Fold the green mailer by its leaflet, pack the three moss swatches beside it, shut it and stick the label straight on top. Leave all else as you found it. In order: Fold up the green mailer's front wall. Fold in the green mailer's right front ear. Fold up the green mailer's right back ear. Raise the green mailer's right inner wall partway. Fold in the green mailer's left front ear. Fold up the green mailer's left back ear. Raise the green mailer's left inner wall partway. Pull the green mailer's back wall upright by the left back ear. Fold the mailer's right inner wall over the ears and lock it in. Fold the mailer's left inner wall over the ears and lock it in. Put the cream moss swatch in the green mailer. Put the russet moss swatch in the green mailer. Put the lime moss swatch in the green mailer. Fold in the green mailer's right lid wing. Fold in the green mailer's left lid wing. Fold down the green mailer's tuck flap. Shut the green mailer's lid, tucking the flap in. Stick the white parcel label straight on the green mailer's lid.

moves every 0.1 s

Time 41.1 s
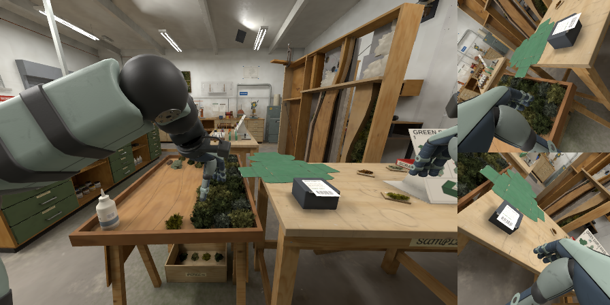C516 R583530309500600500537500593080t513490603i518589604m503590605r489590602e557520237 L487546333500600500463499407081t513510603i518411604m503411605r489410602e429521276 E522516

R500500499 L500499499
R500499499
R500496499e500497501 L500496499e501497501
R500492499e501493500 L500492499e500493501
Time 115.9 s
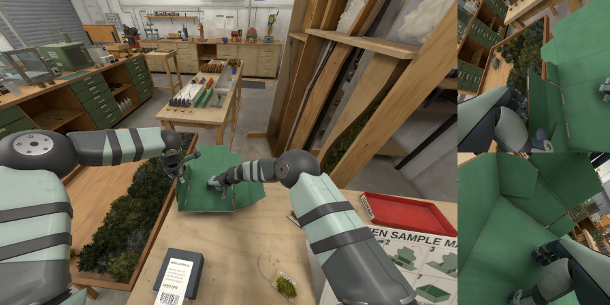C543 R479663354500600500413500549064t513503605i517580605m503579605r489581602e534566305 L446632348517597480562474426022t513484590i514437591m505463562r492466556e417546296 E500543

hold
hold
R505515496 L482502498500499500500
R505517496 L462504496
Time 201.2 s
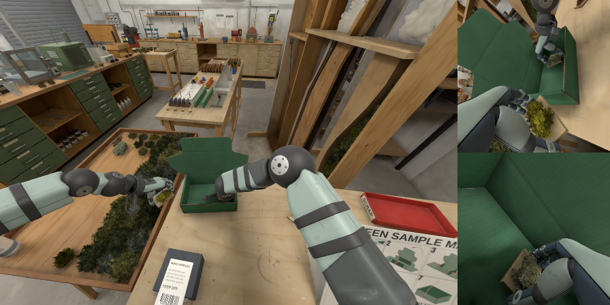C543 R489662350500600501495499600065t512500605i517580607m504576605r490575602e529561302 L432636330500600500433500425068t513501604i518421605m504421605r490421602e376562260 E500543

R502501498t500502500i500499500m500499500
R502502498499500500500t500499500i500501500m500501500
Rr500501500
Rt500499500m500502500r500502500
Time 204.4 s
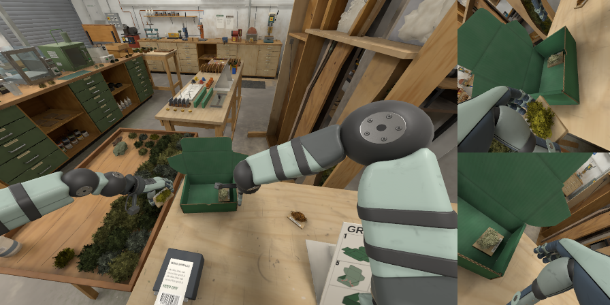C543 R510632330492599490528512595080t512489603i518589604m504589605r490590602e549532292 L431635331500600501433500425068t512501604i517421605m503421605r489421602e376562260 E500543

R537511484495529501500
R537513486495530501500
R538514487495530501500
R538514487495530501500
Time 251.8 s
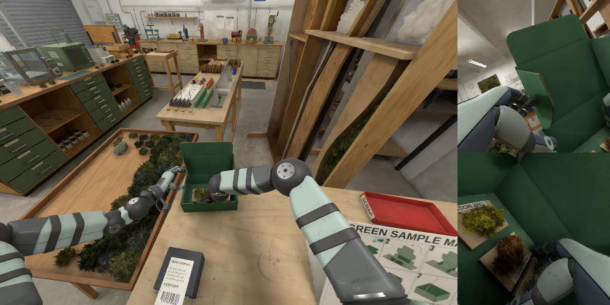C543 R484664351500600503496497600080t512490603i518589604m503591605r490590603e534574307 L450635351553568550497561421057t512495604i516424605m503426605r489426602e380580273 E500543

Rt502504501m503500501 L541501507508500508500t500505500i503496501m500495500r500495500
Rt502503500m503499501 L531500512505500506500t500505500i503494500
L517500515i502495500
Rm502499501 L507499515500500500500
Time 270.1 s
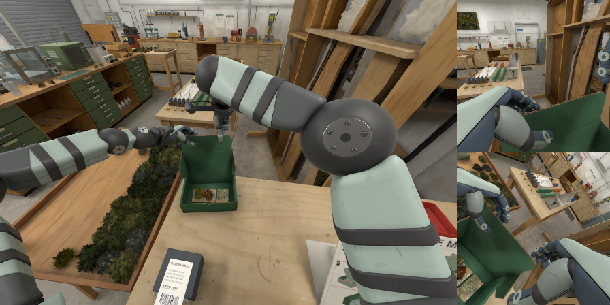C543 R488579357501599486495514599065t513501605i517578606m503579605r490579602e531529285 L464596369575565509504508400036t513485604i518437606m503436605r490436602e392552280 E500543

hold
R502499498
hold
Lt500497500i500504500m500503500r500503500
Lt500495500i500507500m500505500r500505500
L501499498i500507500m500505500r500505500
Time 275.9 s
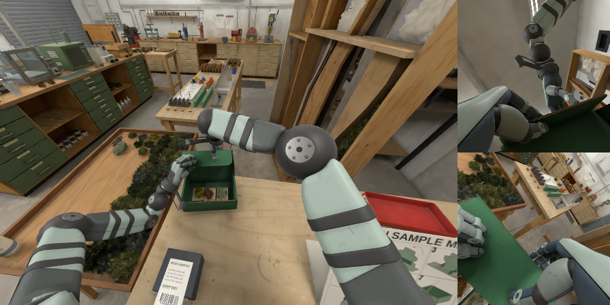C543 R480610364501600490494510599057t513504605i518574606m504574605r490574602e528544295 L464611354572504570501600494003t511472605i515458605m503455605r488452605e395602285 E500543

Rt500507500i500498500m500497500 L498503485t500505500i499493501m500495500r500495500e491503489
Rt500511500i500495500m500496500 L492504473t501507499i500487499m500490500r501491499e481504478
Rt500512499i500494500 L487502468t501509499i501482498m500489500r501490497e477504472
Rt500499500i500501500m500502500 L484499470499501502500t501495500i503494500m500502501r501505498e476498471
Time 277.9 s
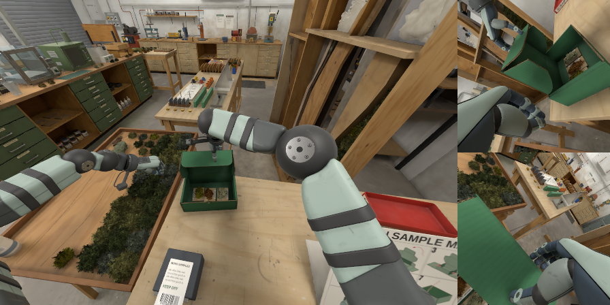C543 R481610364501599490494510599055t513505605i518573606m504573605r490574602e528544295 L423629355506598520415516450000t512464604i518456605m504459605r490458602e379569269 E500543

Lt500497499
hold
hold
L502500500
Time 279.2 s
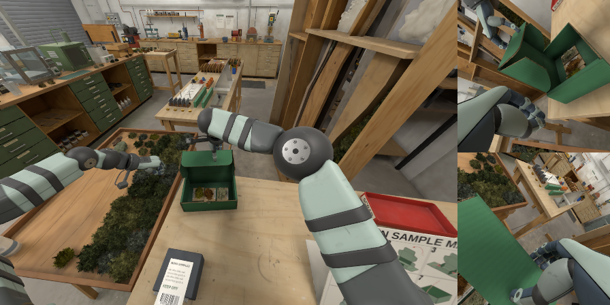C543 R481611365501599487494513599054t513506604i518573606m504573605r490573602e527545296 L423629355505598519415514450000t512464604i518456605m504459605r490458602e380569271 E500543

R501506503494500500500t500501500i500499500m500499500
R502509496498500500500t500501500i500500499m500501500e499511505 L507502506500503501500
R503514483504500500500m500501500e521500507 L517506518500508502500t501496499i499503499
R504517473509500500500t500501500i500501500r500501500 L527508527500512502500
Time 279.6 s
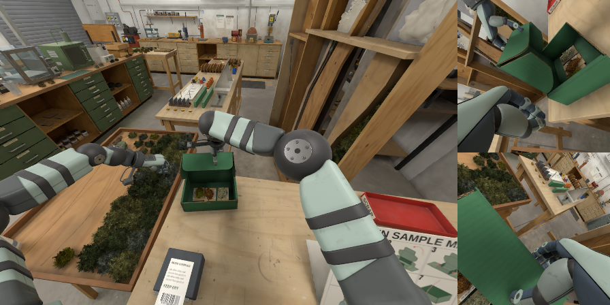C543 R481615361501599486494514599056t512505604i518573605m504573605r490573602e529548297 L428631360505598519411513456000t513464604i518456605m504459605r490458602e383568276 E500543

R504517470511500501500 L531508531500514503500
R503519472511500501500t500499501i500503501m500502500r500503500 L531509529501514503500
R501521476511500501500i500502500 L531511526501514502500t500497499i500503499
R500522480510500501500t500499500i500502500m500503500r500503500 L533513521500511502500
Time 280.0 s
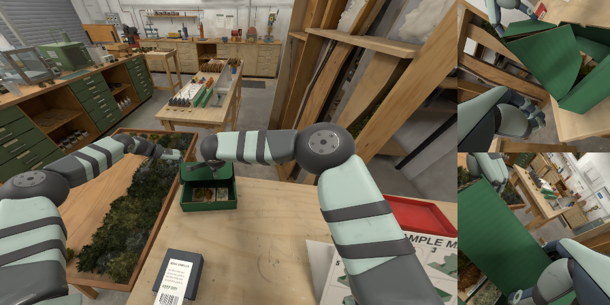C543 R481623351500600502494498600061t512502605i518576605m503576605r490576602e536545298 L440636372506598518404510475000t513464604i518456605m504459605r490458602e398569292 E500543

R500524482510499501500t500499500i500502500 L538516516
R501519486508499500500t501500500m500502500 L543519512
R501510492504500500500 L546521508501500500500e529521516
Rt502502500 L539518503
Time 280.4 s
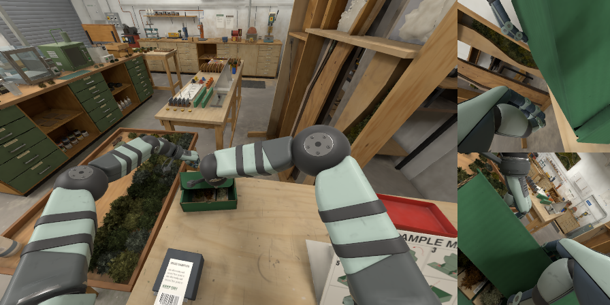C543 R481629348500599511494489599066t512500604i518578605m503578605r490577602e536547299 L458644377506598517403509478000t513464604i518456605m504459605r490458602e412575300 E500543

Rt501504501i500498500m500499500r500498500 L522512495
Rt501509501i500496500m500497500r500495500 L509506491
L504505490
Rr500499500 L504506490
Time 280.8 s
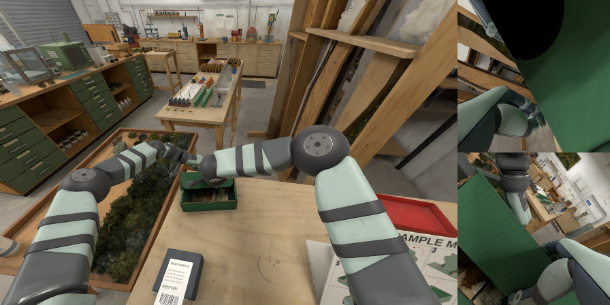C543 R481629348500599510494490599062t512502605i518577605m503577605r490575602e536547298 L462648374506598518403510478000t513464604i518456605m504459605r490458602e412577300 E500543

R501501498i500496500m500497500r500499500 L505506490
L504504491
Rm500497500
hold
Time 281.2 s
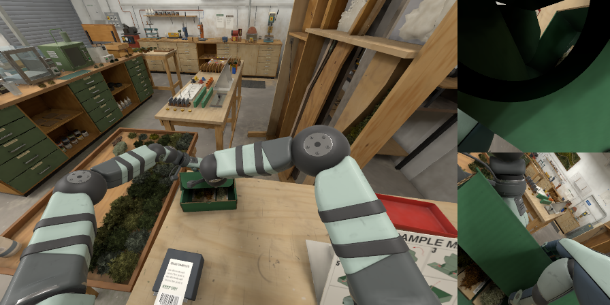C543 R481629348500599511494489599062t512503605i518577605m503577605r490575602e536547298 L463649371506598518403510478000t513464604i518456605m504459605r490458602e410578299 E500543

Rt500505500
Rt500504500i500498501m500498500
Rt500503500
Rt500502500i500498500m500499500r500499500 L501499498
Rm500498500 L501499497
Rt501504500i500497500 L500499497
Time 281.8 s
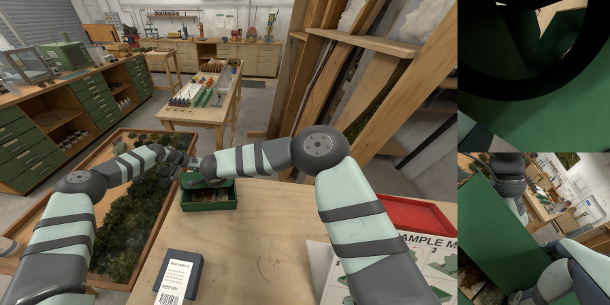C543 R481629348500599511494489599063t512502605i518577605m503577605r490576602e536547298 L463649371506598518403510478000t513464604i518456605m504459605r490458602e410578299 E500543

Rt501504500m500498500
Rt501503500i500498500m500499500 Lt501494498i499504498m500501499
Rt500502500i500499500r501500500 L501499499t501489496i499507497m500503498
Rt500501500r501500500 Lt501491497i499506498m500502499
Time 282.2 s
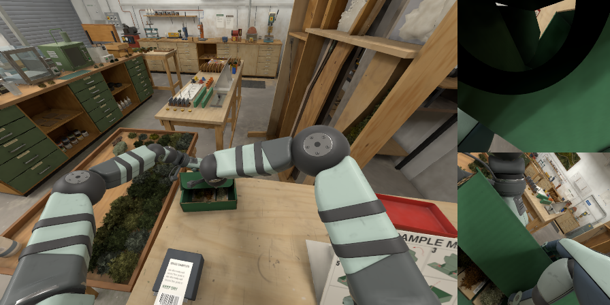C543 R481629347500599511494489599064t512501604i518577605m503578605r490576602e536547298 L463649371506598518403510478000t512463604i518457605m504459605r490458602e410578299 E500543

R501505500499500500500t500501500i500499500m500499500r500499500 Lt501490497m500502499
R501510501498500500500t500501500i500500501m500499500r499500500 Lt502489496i499508497m500503499
R501513502497500500500t500501500i500501500m500501500 Lt502487495i499509496m500504498
R501514503t500501500i500501500r500501500 Lt502486494i499510496
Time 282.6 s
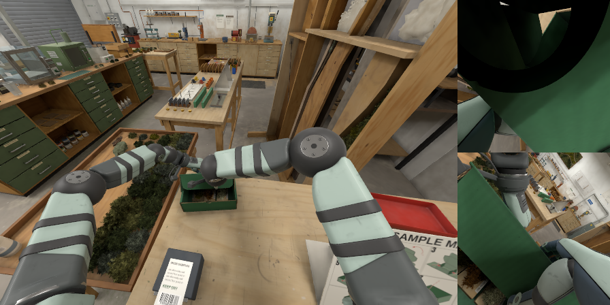C543 R481632348500600509494491599066t512499604i518579605m503578605r489576602e535549300 L463649371506598518403510478000t512461604i518456606m503459605r490458602e410578300 E500543

R501513500500500500500t500500501i500501500m500502500r500502500 Lt502485494i499511496
R501510496504500500500t500499500i500502500m500502500r500503500 Lt503484492i499512495m501504497
R502511494505500500500m500502500 Lt502489495i498510496m501503498
R502511495505500501500e498509503 Lt501497498i498505498m501501499
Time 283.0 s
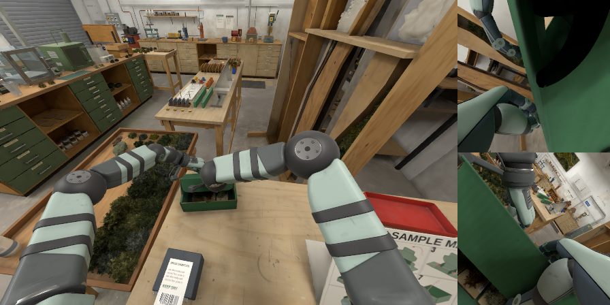C543 R481635348500599513494487599073t511496604i518582605m503581605r489579602e534551300 L463649372506598518403510478000t512459603i520457605m503459605r490458602e410578300 E500543

R501508496503500501500t501502501m500500501e500508503 Lt500501500i498502499m500501500
Rt501502501e499506502 Lm500501500
R501504500t501503501i500498501 Li500503499m500501500
Ri500496501 Lt500499499
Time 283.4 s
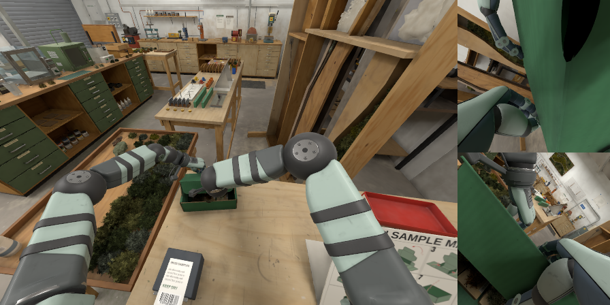C543 R481636347499599517494483598075t512495604i518583605m503583605r489580602e534552301 L463649371506598518403510478000t512462603i519456606m503459605r490458602e410578300 E500543

R501504500499500500500t501509501i500494501m500497500
R501506497500500500500t501511502i500493501r500498500 Li500502499m500500499
R501508494501500500500 Lm499500500
R501509492502500500500t501507501m500496501r500497500
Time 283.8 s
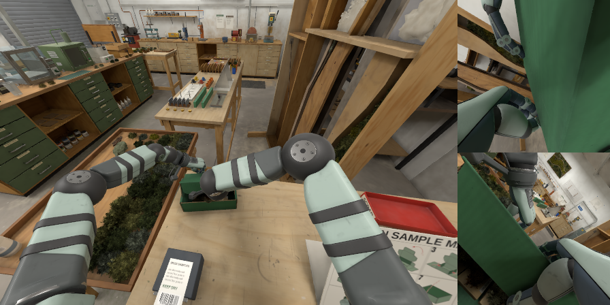C543 R481637346499598520494480598071t512500605i518583605m503583605r489581602e533552300 L463649371506598518403510478000t512462603i519457605m503459605r490458602e410578300 E500543

R501510491502500500500i500492501
R501509491499500500500 Lm501500500
R501509492496500500500
R501508493495500500500
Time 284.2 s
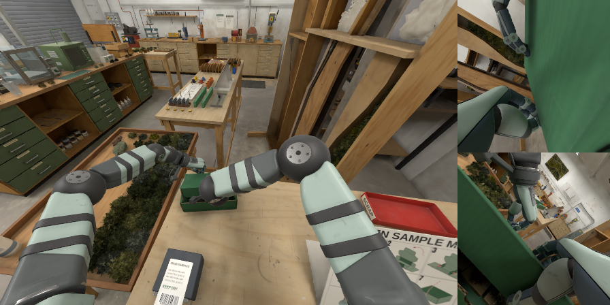C543 R482639344499598522494478597071t513500605i518584605m503584605r489581602e532553300 L463649371506598518403510478000t512462603i519457605m503459605r490458602e410578299 E500543

R501508493495500500500t499504500i500493501m500495500r500497501
R500506493494500500500t500502500i500497500m500498500r500499500
R499504493493500500500t500501500i500500501m500499500r500501500
R498502494494500500500t500500501i500500501m500499501
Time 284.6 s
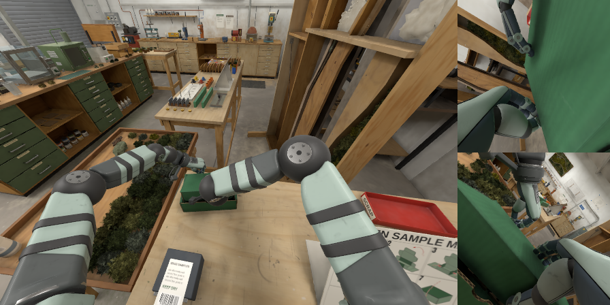C543 R481640343499599517494483598077t512497604i518587604m503588604r489584601e532553300 L463649371506598518403510478000t512462603i519456605m503458605r490458602e410578299 E500543

R498502494494500500500i500499501m500499501
R497501494495500500500t500501501r500499500
R497501494495500500500t500501501i501499501m501499501r500501500
R498502495491500500500t501497500i501502500m501500501r500506500
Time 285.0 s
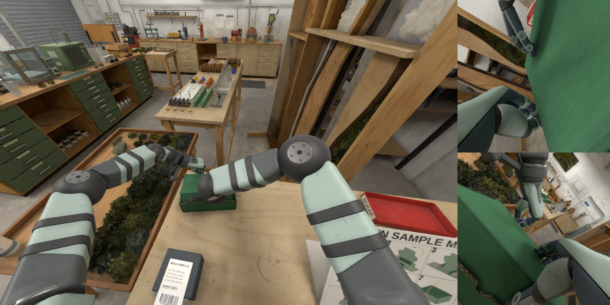C543 R481640341500599512494488599080t512493604i517590604m502591604r489586601e532553300 L463649371506598518403510478000t512462603i519456605m503458605r490458602e410578299 E500543

R499503496487500500500t501496499r501504501 Li499502500
R499505497487500500500t501495498i501499500r501503501
R499505497489499500500t500497499i500498501m502496502r501502501
R500496495491499500500r500501500
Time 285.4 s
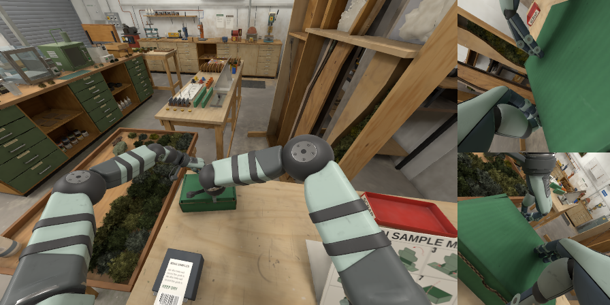C543 R480641340500600497494504600080t513489603i518590604m503592605r490591602e533553301 L463649371506598518403509478000t512462603i519456606m503458605r490458602e410578299 E500543

R500486491493500500500t500501500m502495501
R502486476494500500500m501497500e507492499 Lt500499499i500502499
R503492462493500500500m500500499
R503500468m499502500
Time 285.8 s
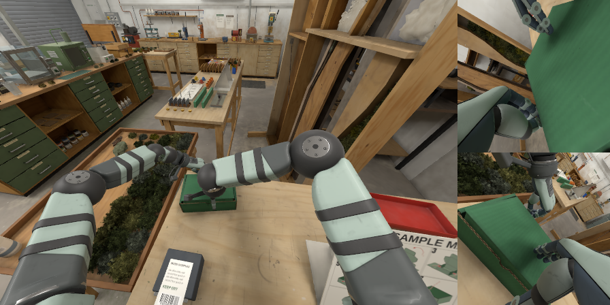C543 R481638329501599487494513599080t513490603i518589604m504588605r490590602e536550300 L463649371506598518403510478000t512462603i519457606m503459605r490458602e410578299 E500543

R502506485
R501510495 Lt500499500
R500510498
R501510498
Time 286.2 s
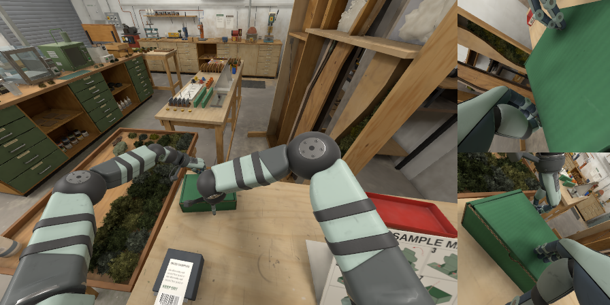C543 R481641327501599487494513599080t513490603i518589604m503590606r490590602e535551300 L463649371506598518403510478000t512462603i519456606m503459605r490458602e410578299 E500543

R501510497
R501507497m501500499
hold
hold
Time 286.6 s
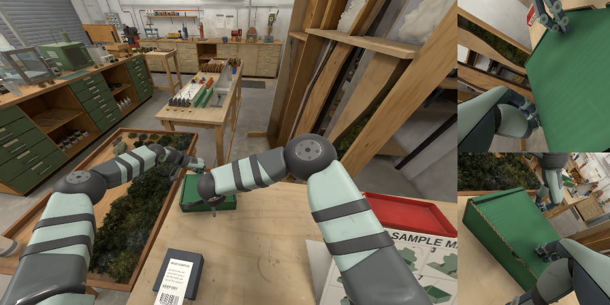C543 R481643327501599487494513599080t513490603i518589604m503591604r490590602e534553301 L463649371506598518403510478000t512462603i519456606m503459605r490458602e410578299 E500543

hold
Rm500498501
hold
Rm500498502
hold
Rm501497502 Lm500501500
R501503499
R501505499
R501506498 Lm500501499
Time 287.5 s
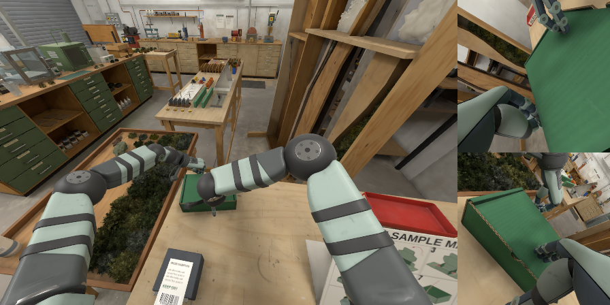C543 R481643327501599488494512599080t513490603i518589604m503590605r490590602e534553301 L463649371506598518403510478000t512463603i519456606m503459605r490458602e410578300 E500543

R501507497
hold
hold
hold
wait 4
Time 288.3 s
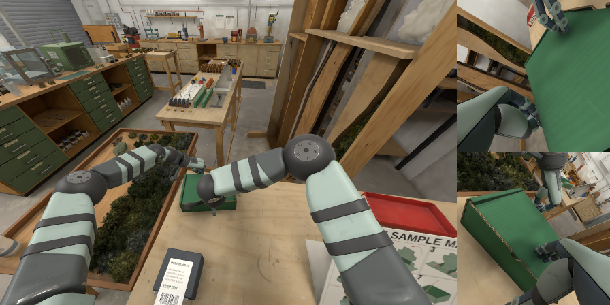C543 R481643328501599490494510599080t513490603i518589604m503589605r490590602e534553301 L463649371506598518403510478000t512462603i519456606m503459605r490458602e410578300 E500543

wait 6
Rm502499502 Lt500498500
hold
hold
R501506498 Li499503499
R501506498496499500500 Lt500499499
hold
Rm501499501
hold
hold
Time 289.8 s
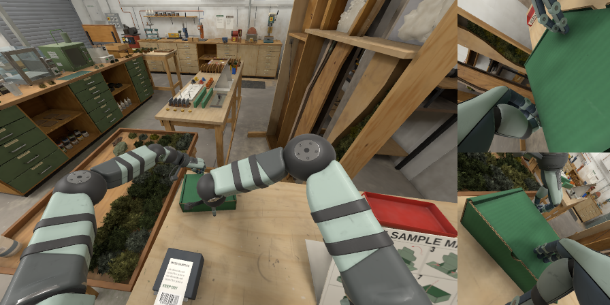C543 R481643328501599489494511599080t513490603i518589604m504589605r490590602e534553301 L463649371506598518403510478000t512463603i519457606m503459605r490458602e410578300 E500543

hold
hold
Rm501500501
Li500502500
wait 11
Rm501500501
hold
Lt499498500
Li499503499
hold
hold
Rm500501501
hold
Lt500499499
hold
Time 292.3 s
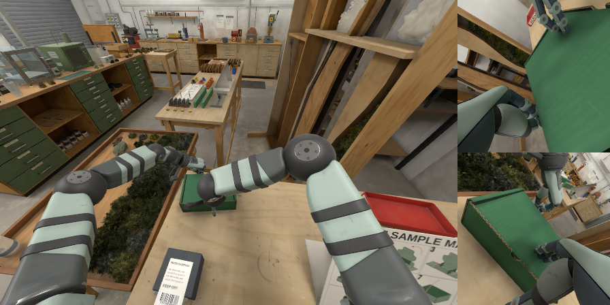C543 R481643328501599489494511599080t513490603i518589604m503590605r490590602e534553302 L463649371506598518403510478000t512463603i519456606m503459605r490458602e410578300 E500543

hold
Rm501501501
hold
hold
Li500502499
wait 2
R501491498t500507502i500499501m501499501r500498500 L496483504
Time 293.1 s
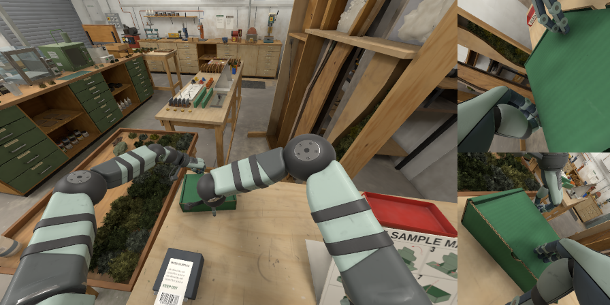C543 R481643328501599489494511599080t513490603i518589604m503590605r490590602e534553302 L463649371506598518403510478000t512463603i519457606m503459605r490458602e410578300 E500543

R501475498t500511501i500495501m500495500r500494500 L489467505499499500500
R501462500t500513501i500492501m500491499r500491500 L477465494498494500500
R502462498t500512500i500491500m500490499r500490500e509482493 L467473479495488500500
R500475496t500511500i500490500m500489500r500490500 L461477472494485500500
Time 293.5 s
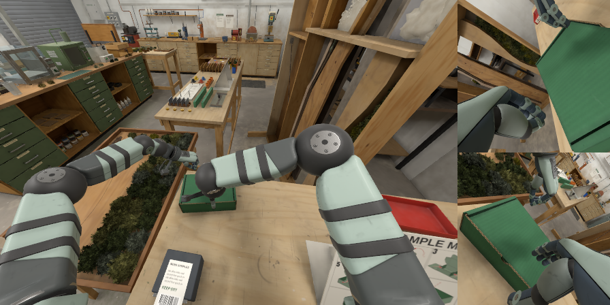C543 R481631326501599487494513599065t513503604i518581605m503582605r490581602e537545297 L453637369504599515405508469000t512463603i519457606m503459605r490458602e402570294 E500543

Rt500511500i500490500m500489500r500490500 L460479472494485501500
Rt500512500i500490500m500489500r500489500 L461480474494485501500
R502501501t500511500i500489500m500489500r500489500 L461481474493485501500e473495472
Rt500510500i500489500m500489500r500489500 L461480474493485500500e476496472
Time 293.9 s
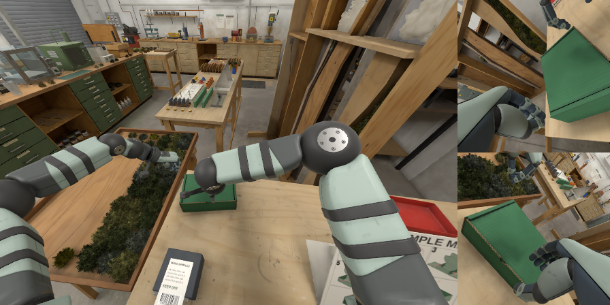C543 R481628327501599486494514599038t513517604i518568605m504568605r490568602e538544298 L436629358501600506414504449000t512463603i519457606m503459605r490458602e389566282 E500543

Rt500508500i500489500m500489500r500489500 L464481475494486500500
Rt500502500m500490500r500493500 L478487483496492500500
Rt500502500i500495500m500495500r500495500 L492495492498497501500
Rt500500499i500499500m500501500r500496500
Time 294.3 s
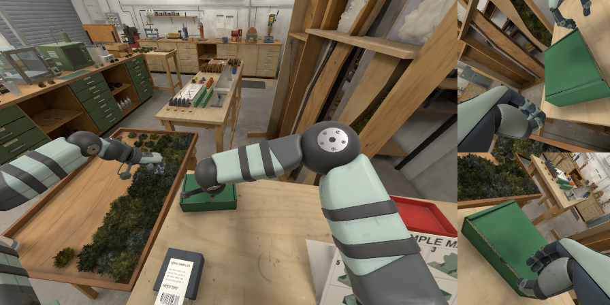C543 R481628327501599486494514599021t513523605i518557605m504556605r490558602e539544298 L426623351500600500422500438000t512463603i519457606m503459605r490458602e383564274 E500543

Rt500506499i500497500m500500499
Rt500501500i500498500m500498500
Rt500501500m500499500
Rt500498501 L501499498
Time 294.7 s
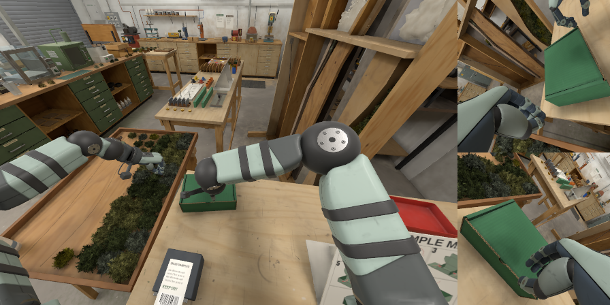C543 R481629327501599486494514599017t513525604i518555605m504555605r490555602e538544298 L426624351499600500422500438000t512463603i519457606m503459605r490458602e383564274 E500543

R500499498t500499500i500499500
Rt500504499i500497499m500499500
R501499499t499500500i499500500
Rt500499500i500501500
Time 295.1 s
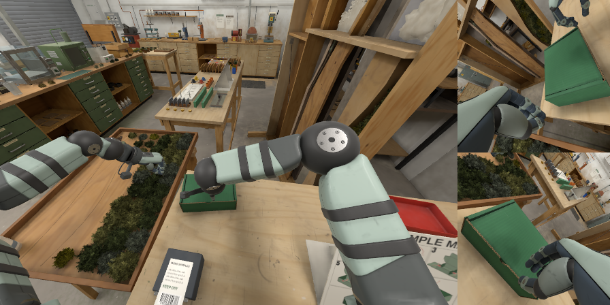C543 R481629327501599486494514599015t513526604i518553605m504555605r490555602e538544298 L426624351499600500422500438000t512463603i519457606m503459605r490458602e383564274 E500543

hold
B498498504
B493493515
B485486530
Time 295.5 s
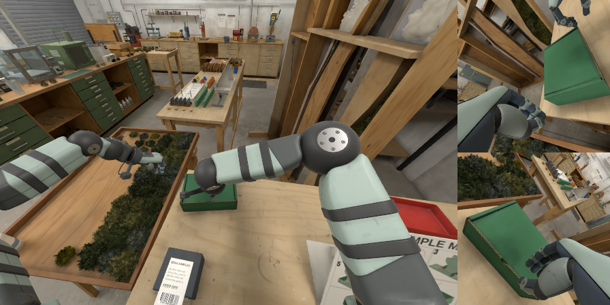C543 R481629326501599486494514599018t513524604i518554605m504555605r490555602e539544297 L426624351500600500422500438000t512463603i519457606m503459605r490458602e383564273 E500543

B478479546
B472472558
B469467567
B466465572
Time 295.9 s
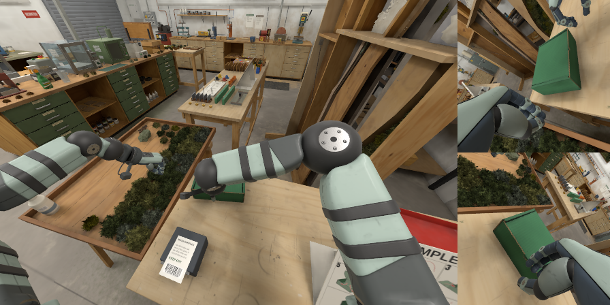C543 R481628326501599486494514599018t513524604i518554605m504555605r490555602e539544297 L426624351500600500422500438000t512463603i519457606m503459605r490458602e383564274 E500543

B467465573
B468467569
B472470562
B476476551
